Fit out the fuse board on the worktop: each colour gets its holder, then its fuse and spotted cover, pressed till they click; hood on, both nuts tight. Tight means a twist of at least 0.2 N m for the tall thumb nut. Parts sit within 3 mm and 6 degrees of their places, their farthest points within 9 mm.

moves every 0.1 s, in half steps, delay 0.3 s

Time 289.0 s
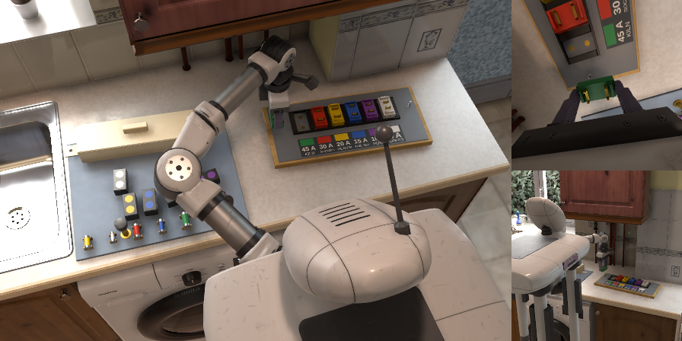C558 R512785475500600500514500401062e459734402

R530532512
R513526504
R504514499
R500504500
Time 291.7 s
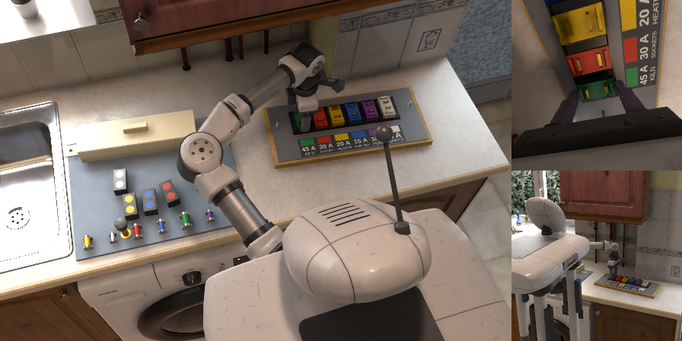C558 R524796480499600500518500402067e466737411

R422464443498448499467e442484428
R413484437498440499500e435506424
R411498439500436500500e439504417
R409500436500432500500
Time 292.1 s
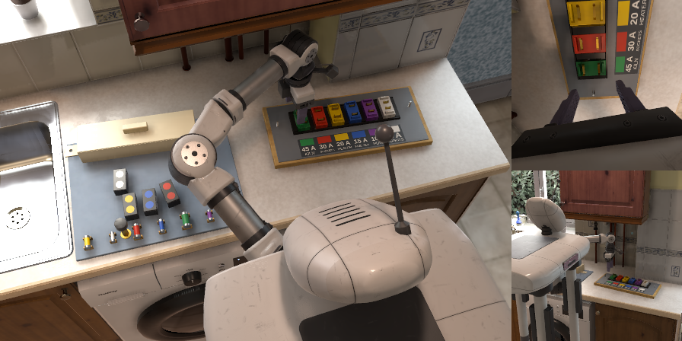C558 R515782473499600500544501410067e459730400

R409498436498426499500
R411500437498422499500e458508412
R411502437498420499500e461518413
R409502436498420499500e472502406
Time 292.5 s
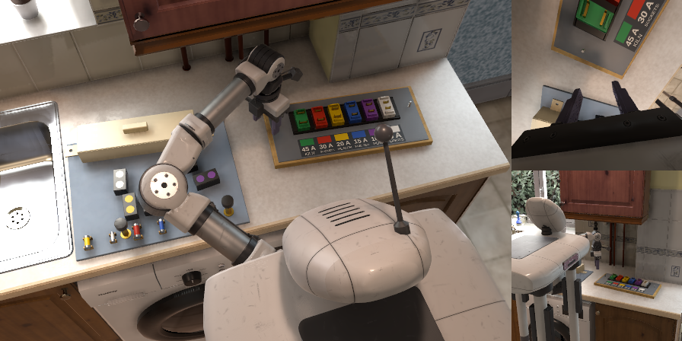C558 R498781461500600501577500436046e449730385

R409498436497418501500e483486404
R411498437499416502500
R411500439500416500500e489506412
R411500437498416499500e489520418
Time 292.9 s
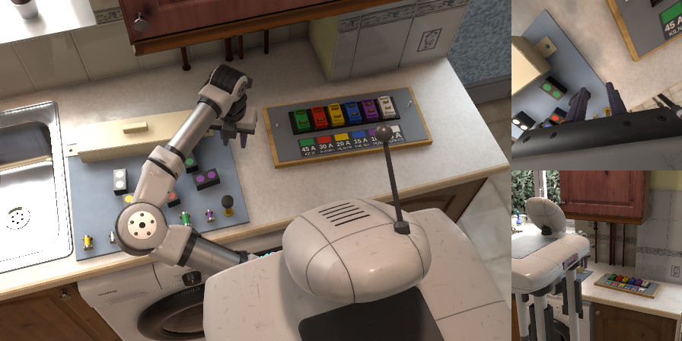C558 R478781446500600500600500491034e441731365

R411500437498418499500e498508417
R409500436500420500500e509490421
R409500436500422500500e513488429
R411500437498426499500e514490437
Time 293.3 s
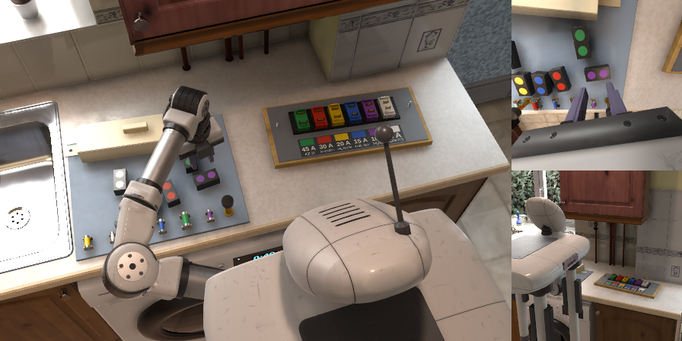C558 R456781431500600500581500559034e439731340

R411502439498430499500e515492442
R409502436499434502500e516494446
R409500436499440502500
R409500436500446500500
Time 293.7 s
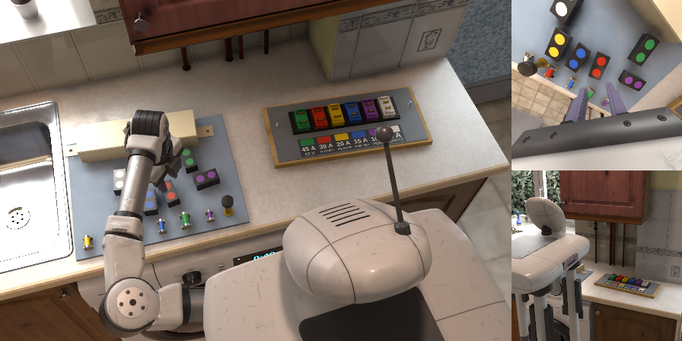C558 R437781416501600500535500594034e442729325

R413508439498454499500
R416518443497464501500
R437536456499478502500
R470554477
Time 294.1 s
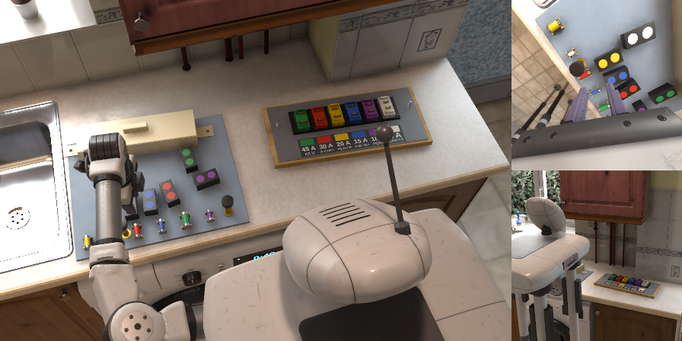C558 R420781404500600500496500600034e444729317

R491556495500498500500
R500544500
R501526503
hold
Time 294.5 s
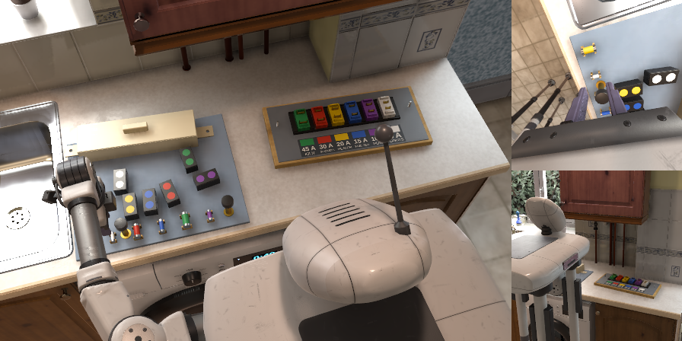C558 R407790394500600500478500597034e444734313

hold
hold
hold
R503512499
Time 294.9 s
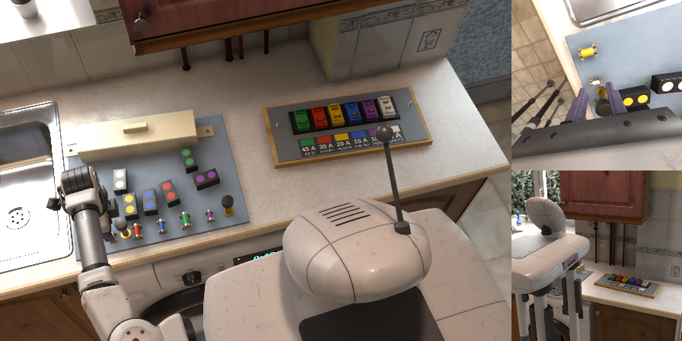C558 R406795394500600500477500597034e444735313

R503526497500498500500
R503534499502496501500
R500534500
R500528500
R502516501
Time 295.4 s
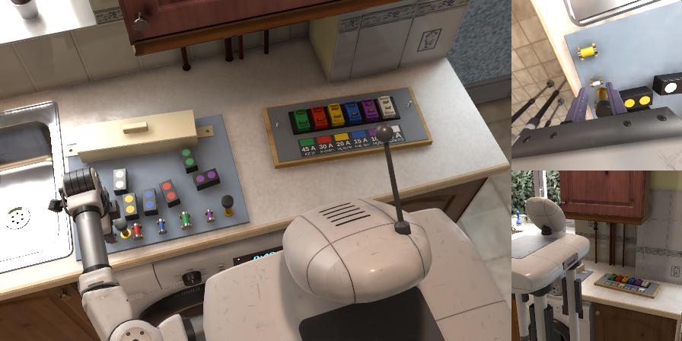C558 R407798394500600500476500597034e444737312

R500508500
hold
R500500500
R500500500500500500486
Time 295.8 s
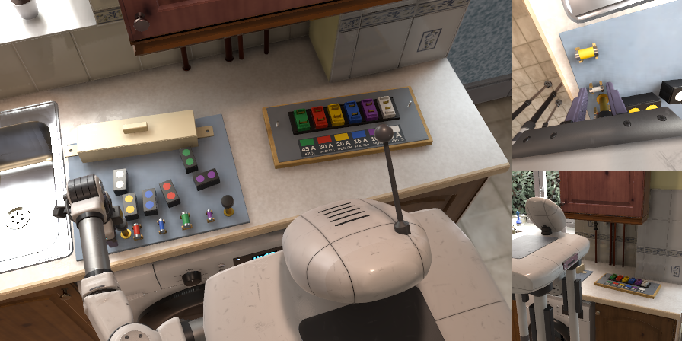C558 R407803394500600500476499597034e443739312

hold
hold
hold
hold
hold
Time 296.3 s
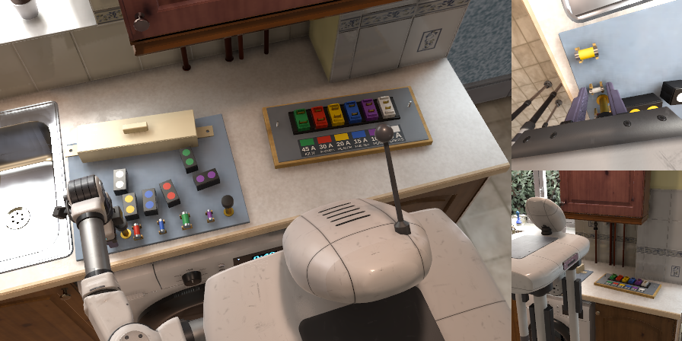C558 R407804394500600500476499597031e443739312

hold
R500500500500500500495
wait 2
R500482500
R499462497
R497438497
R500420500
